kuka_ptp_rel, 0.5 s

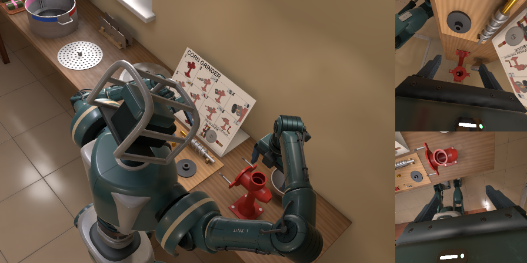R joints -15 133 42 115 136 -89 46, 341 -241 1208, 0 0 -100, 0 -100 0, 110. L joints 19 54 -18 113 100 -80 123, 391 191 961, 0 -74 -67, 100 1 -1, 89. Torso joints 424. Base. Camera -320 -521 2154, 48 43 -76, 74 -66 10

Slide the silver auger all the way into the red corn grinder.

R: PTP_REL {A1 -0.08, A2 0.06, A3 0.00, A4 -0.07, A5 0.00, A6 0.03, A7 -0.03}
L: PTP_REL {A1 8.59, A2 -11.39, A3 -8.16, A4 -24.80, A5 -5.85, A6 -1.21, A7 -15.13}
L: GRIP(61.7)
